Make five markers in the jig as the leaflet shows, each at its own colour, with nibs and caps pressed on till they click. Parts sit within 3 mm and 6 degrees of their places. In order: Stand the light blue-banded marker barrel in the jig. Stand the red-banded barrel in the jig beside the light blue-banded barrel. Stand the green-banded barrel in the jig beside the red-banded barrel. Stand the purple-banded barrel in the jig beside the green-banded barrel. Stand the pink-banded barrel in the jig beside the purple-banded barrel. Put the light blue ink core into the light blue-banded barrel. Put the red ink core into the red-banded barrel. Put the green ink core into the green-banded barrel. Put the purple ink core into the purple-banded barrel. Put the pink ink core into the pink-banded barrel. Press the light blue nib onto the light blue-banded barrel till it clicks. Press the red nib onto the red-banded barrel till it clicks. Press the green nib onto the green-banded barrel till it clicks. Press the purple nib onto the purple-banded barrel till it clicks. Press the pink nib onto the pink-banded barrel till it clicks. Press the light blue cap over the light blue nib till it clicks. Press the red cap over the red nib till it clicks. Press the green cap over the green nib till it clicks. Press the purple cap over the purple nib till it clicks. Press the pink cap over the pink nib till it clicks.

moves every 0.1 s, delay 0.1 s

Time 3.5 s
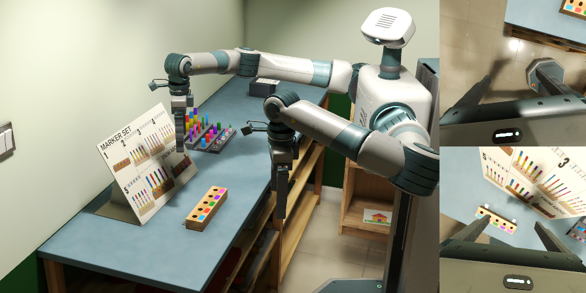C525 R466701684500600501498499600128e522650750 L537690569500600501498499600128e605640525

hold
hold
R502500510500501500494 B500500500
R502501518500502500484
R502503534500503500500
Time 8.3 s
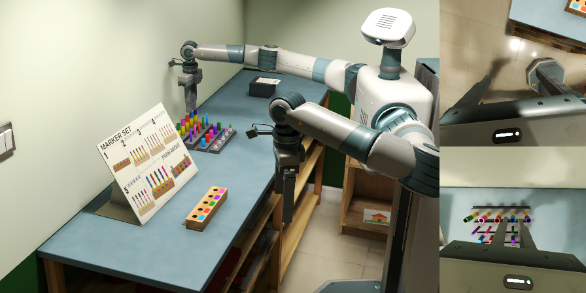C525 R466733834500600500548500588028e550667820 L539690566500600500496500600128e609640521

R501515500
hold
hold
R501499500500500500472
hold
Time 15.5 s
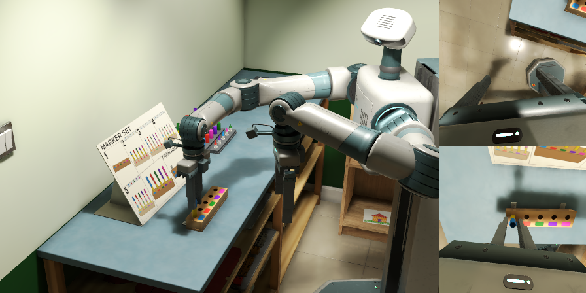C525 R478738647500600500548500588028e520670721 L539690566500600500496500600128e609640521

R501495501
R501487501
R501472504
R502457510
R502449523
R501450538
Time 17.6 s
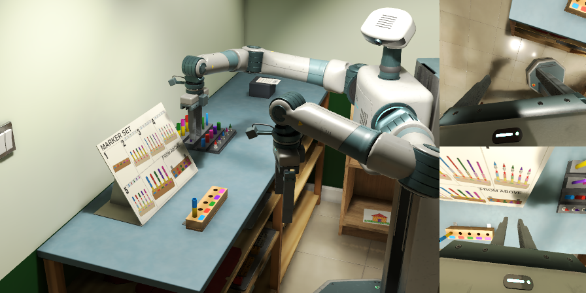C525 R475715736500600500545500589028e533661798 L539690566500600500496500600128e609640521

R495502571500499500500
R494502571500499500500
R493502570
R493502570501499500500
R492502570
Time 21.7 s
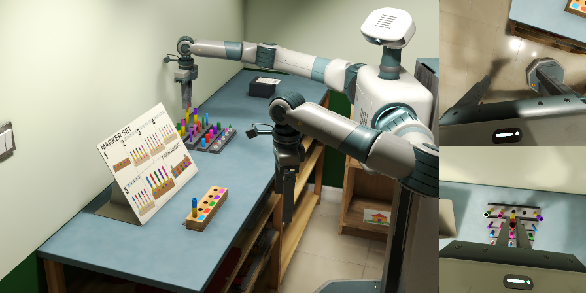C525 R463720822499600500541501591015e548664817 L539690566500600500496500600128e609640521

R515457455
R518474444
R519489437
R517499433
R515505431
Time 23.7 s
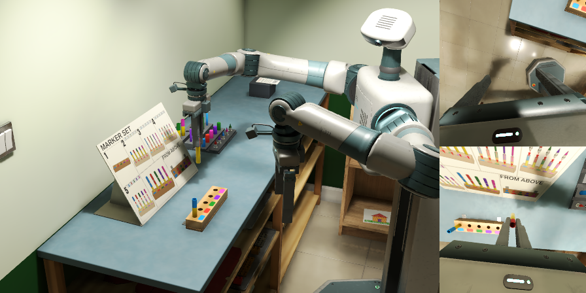C525 R479716710500600500541500591015e526660783 L539690566500600500496500600128e609640521

R505506432
R505507432
R505508432
R505510433
R504512435
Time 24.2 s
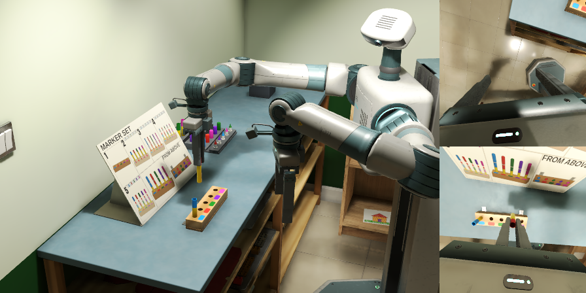C525 R481719680500600500541500591015e519661758 L539690566500600500496500600128e609640521

R504516442
R504518451
R503518468
R502515484
R501510495
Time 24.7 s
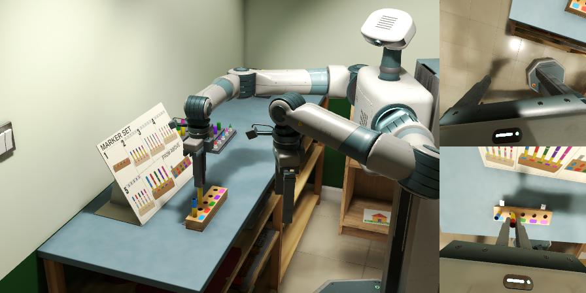C525 R482727658500600500541500591015e518665735 L539690566500600500496500600128e609640522

hold
hold
hold
hold
hold
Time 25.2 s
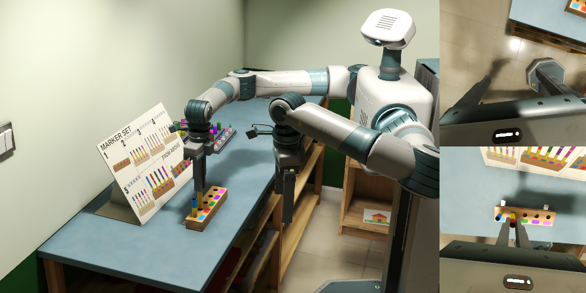C525 R482728657500600500541500591015e518666735 L539690566500600500496500600128e609640521

R501499503
hold
hold
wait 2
R501501502
R501503502
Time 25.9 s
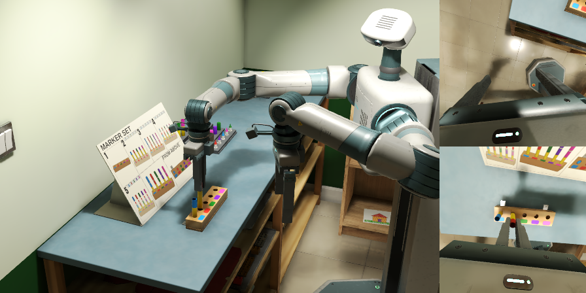C525 R482728658500600500541500591015e518666735 L539690566500600500496500600128e609640521

R501506502
R501507501
R501512501
R501516501
R501519502
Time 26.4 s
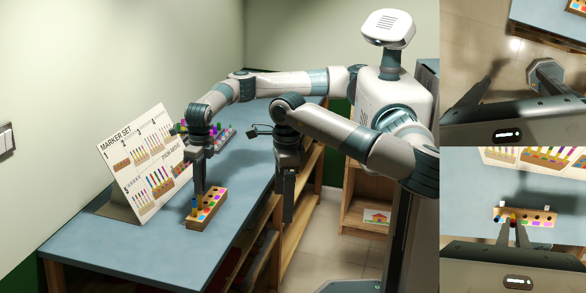C525 R482732658500600499541501591015e518668736 L539690566500600500496500600128e609640521

R501516501
R502511501
hold
hold
R501499502
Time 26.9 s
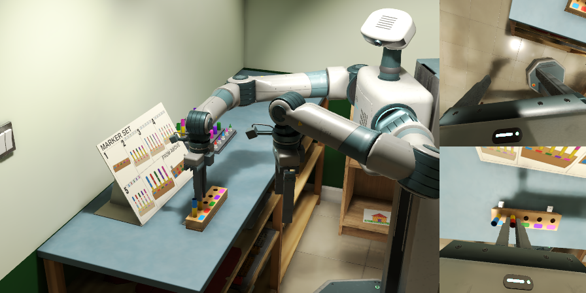C525 R482738658500600500541501591015e518672736 L539690566500600500496500600128e609640521

hold
hold
R501499501501500500513
hold
R501499501
hold
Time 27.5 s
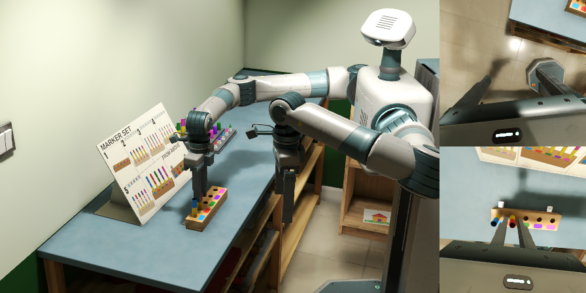C525 R482738658500600500541500591028e518672736 L539690566500600500496500600128e609640521

R501494501
R501487501
R501472503
R500456506
R499445515
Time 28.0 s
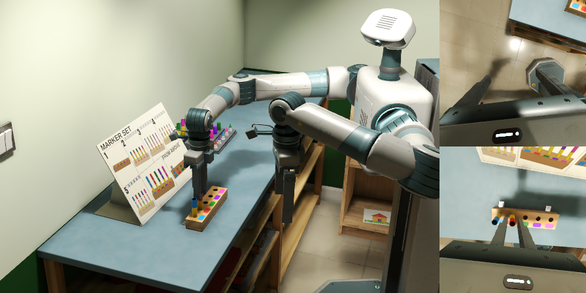C525 R482734658500600500541500591028e518669736 L539690566500600500496500600128e609640521

R499442527
R497449541
R495460553
R494474562
R494487568500499499500
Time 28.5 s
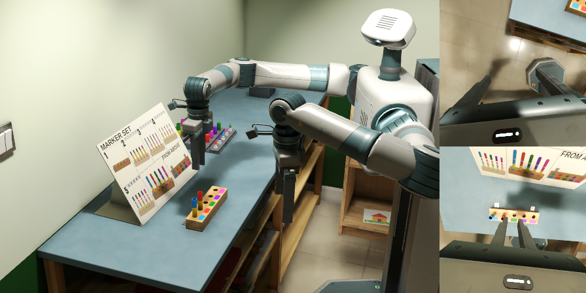C525 R480712671499600500541500591028e518657746 L539690566500600500496500600128e609640521

R494495570
R494501570
R493503570500499500500
R493505570
R493505570500499500500
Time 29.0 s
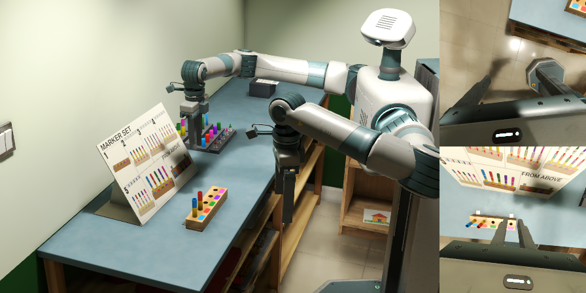C525 R477710700500600500540500592028e522657771 L539690566500600500496500600128e609640521

R493505570
R492505570
R492505570501499500500
R492506570
R492505570500499500500e520503535
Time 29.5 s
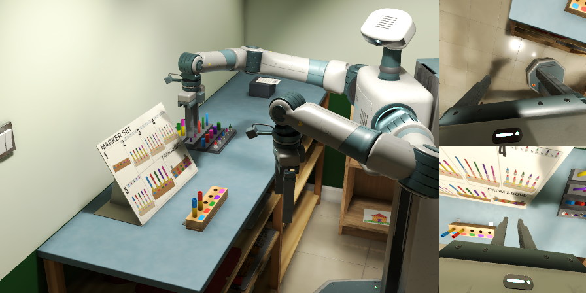C525 R473712730500600499538501592028e530660792 L539690566500600500496500600128e609640521

R491505570500499500500e519501531
R490505570
R489506570501499500500
R488506569
R486505569
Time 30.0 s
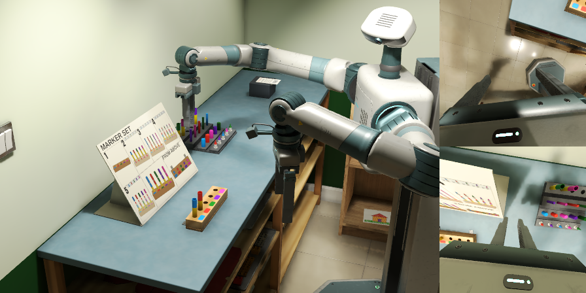C525 R468715760500600499537501593028e539661806 L539690566500600500496500600128e610639521

R484505568
R481507567500499501500
R479511565
R479518558
R483526546
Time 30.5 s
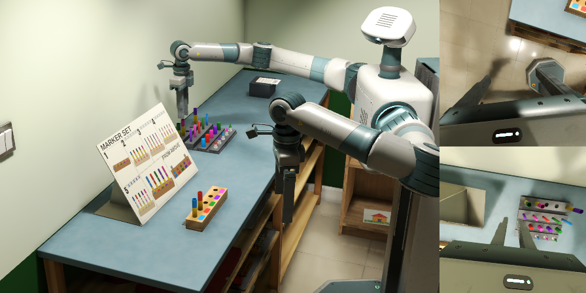C525 R460718789500600499536501593028e542662811 L539690566500600500496500600128e610639521

R488528531
R494525516
R498516506
R500508501
hold
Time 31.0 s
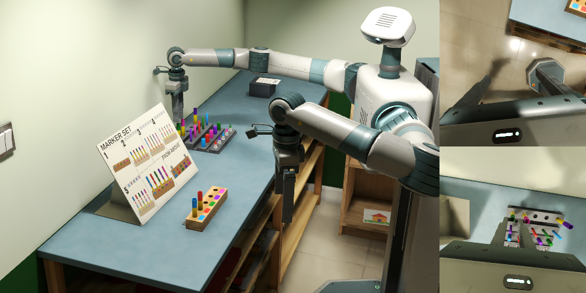C525 R454729802500600499536501593028e540666808 L539690566500600500496500600128e609639521

R501500500501500500500
hold
hold
hold
hold
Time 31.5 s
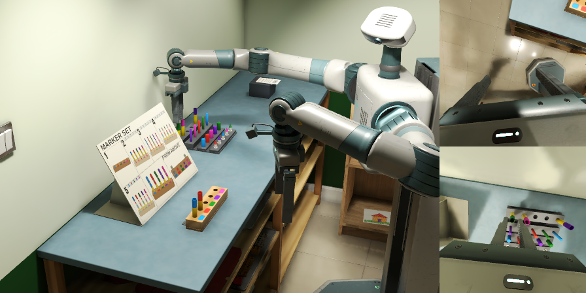C525 R454730802500600500536500593028e540667808 L539690566500600500496500600128e609639521

hold
R502499499
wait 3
R501506500
R501512501
R501518501
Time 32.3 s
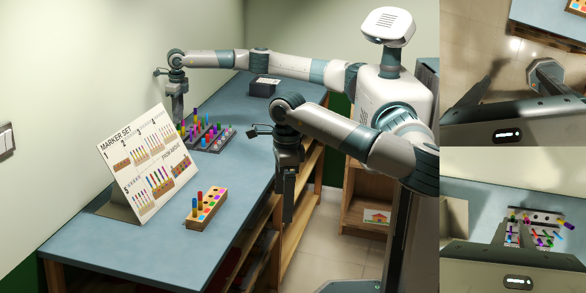C525 R454731802500600500536500593028e540667808 L539690566500600500496500600128e609639521

R501519501
R501516500
R501512500
hold
hold
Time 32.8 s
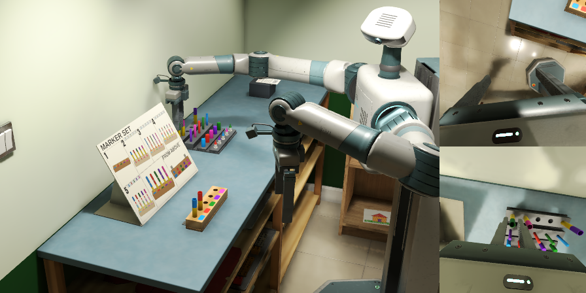C525 R454738802500600500536500593028e540670808 L539690566500600500496500600128e609639521

hold
R501499500500500500472
hold
hold
hold
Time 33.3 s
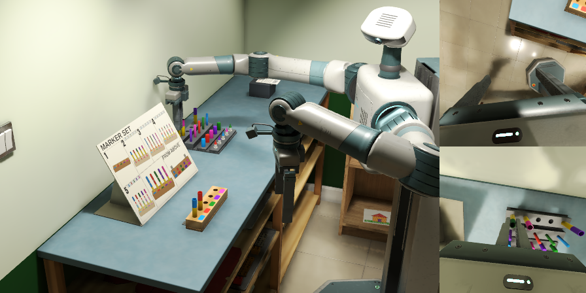C525 R454738802500600500536500593015e540671808 L539690566500600500496500600128e609639521

R501495500
R501487500
R502472499
R503455497
R506444491
R511441481
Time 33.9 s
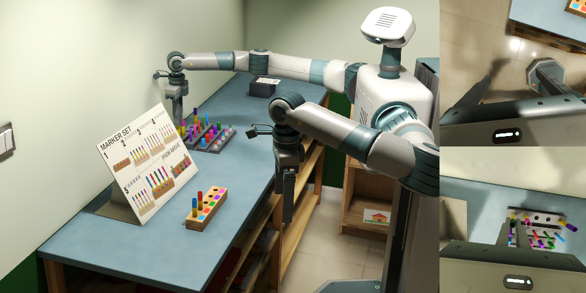C525 R455728802500600500536500593015e540665808 L539690566500600500496500600128e609639521

R517450467
R523465454
R526482443
R526495437
R525502434
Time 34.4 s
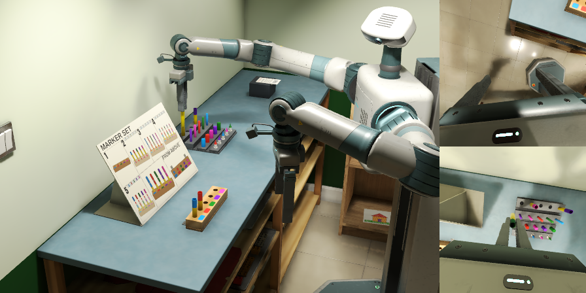C525 R461712787499600501536499593015e542659811 L539690566500600500496500600128e609639521

R522505432e492501489
R519506431e487500483
R517506430e484501478
R516506430e481503474
R515506431e478505469
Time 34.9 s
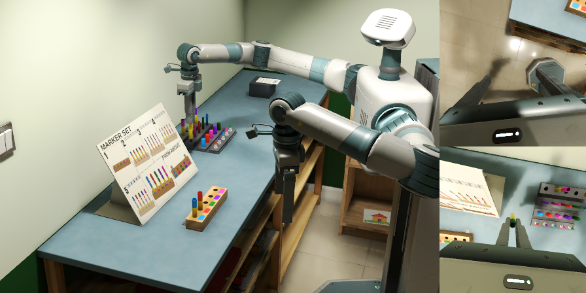C525 R470713758500600501536499593015e539660807 L539690566500600500496500600128e609640521

R514505431e479505468
R514506430e479504465
R513506431
R513505431
R512505431
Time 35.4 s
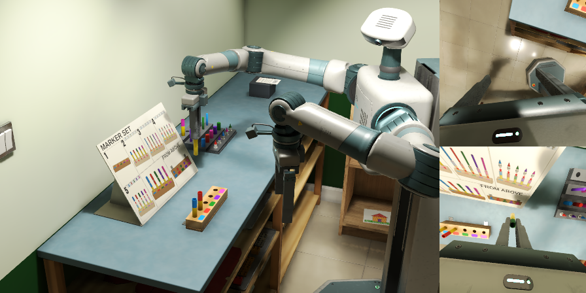C525 R476716728500600501536500593015e530661792 L539690566500600500496500600128e609640521

R512505431
R512506432
R512506432
R512507432
R512509432
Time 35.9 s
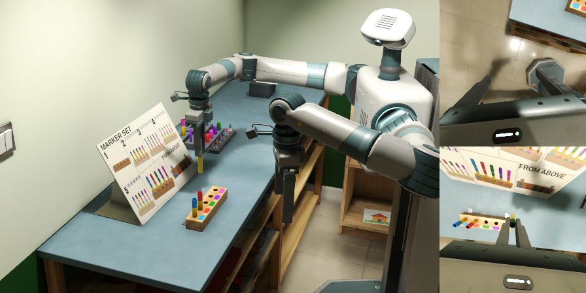C525 R482719695500600501536499593015e521662767 L539690566500600500496500600128e609640521

R511512436
R510516444
R508517459
R505517476
R503513490
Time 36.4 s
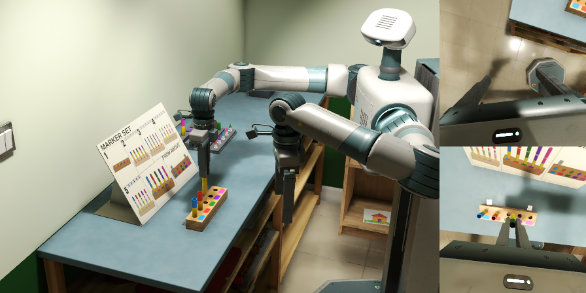C525 R486725671500600501536499593015e518665749 L539690566500600500496500600128e609640521

hold
R501502500
hold
hold
R501501501
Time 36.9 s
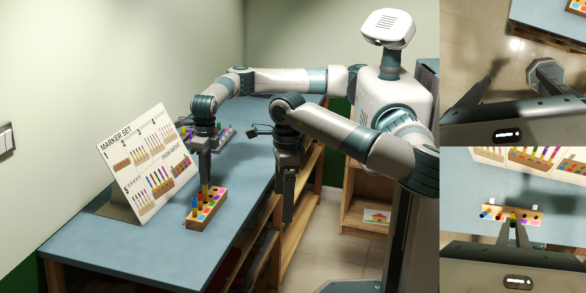C525 R486728668500600500536500593015e518667747 L539690566500600500496500600128e609640521

R501504502
R501506502
R501508501
R501512501
R501517501
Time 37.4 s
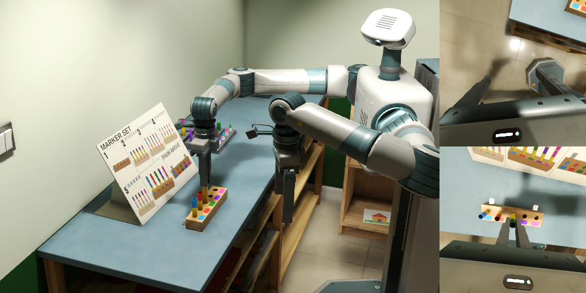C525 R486730668500600500536500593015e518668747 L539690566500600500496500600128e609640521

R501518501
R501516501
R501510501
hold
hold
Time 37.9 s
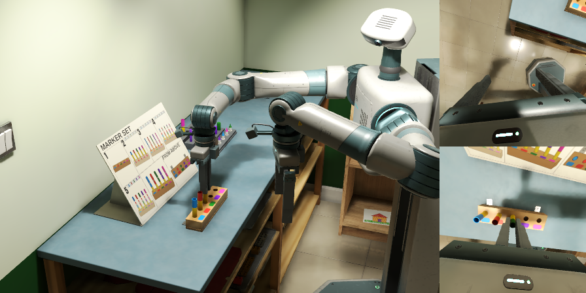C525 R486737668500600500536500593015e518672747 L539690566500600500496500600128e609640521

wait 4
R501500502
hold
hold
R501500502500500500513
hold
